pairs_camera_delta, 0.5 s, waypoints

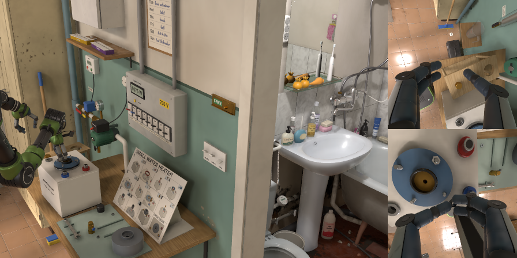R -622 148 2023, 14 94 31, 55 19 -81, 1, tips 0 -10 129, 12 8 131, -12 9 131. L -874 -7 2278, 10 73 68, 91 -34 23, 42, tips 0 30 146, 12 -28 146, -12 -29 147. Base. Camera 1207, 1 -92 -40

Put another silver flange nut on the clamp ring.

R: position x=-7 y=+5 z=+17 rotation rx=-5.3 ry=-1.4 rz=+0.5 grip=-1 thumb thumb_x=+0 thumb_y=+1 thumb_z=+0 index index_x=+0 index_y=-1 index_z=-1 middle middle_x=+0 middle_y=-1 middle_z=-1 | L: position x=+0 y=+0 z=-1 grip=+1 thumb thumb_x=+0 thumb_y=+0 thumb_z=-1 index index_x=+0 index_y=+0 index_z=+0 middle middle_x=+0 middle_y=+0 middle_z=+0 | base forward=+0 left=+0 turn_left=+0.0
